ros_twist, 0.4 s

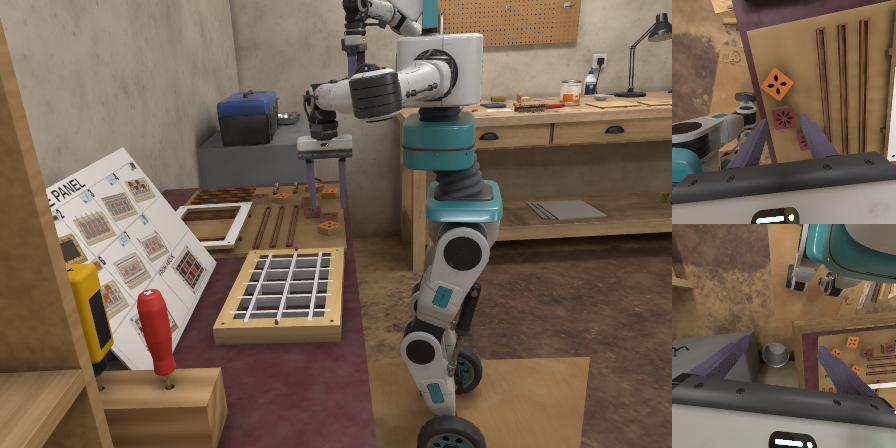R 310 -208 281, 0 0 -100, 0 100 0, 128. L 295 292 60, 0 0 -100, 98 22 0, 60. Base. Camera -19 1447 450, 23 -91 -35, -97 -23 -5

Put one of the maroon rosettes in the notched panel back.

right_twist: {linear: {x: 0.000, y: 0.000, z: 0.000}, angular: {x: 0.00, y: 0.00, z: 0.00}}
right_gripper: {position: 0.128}
left_twist: {linear: {x: -0.001, y: -0.002, z: -0.057}, angular: {x: 0.00, y: 0.00, z: 0.00}}
left_gripper: {position: 0.060}
cmd_vel: {linear: {x: 0.000, y: 0.000}, angular: {z: 0.000}}
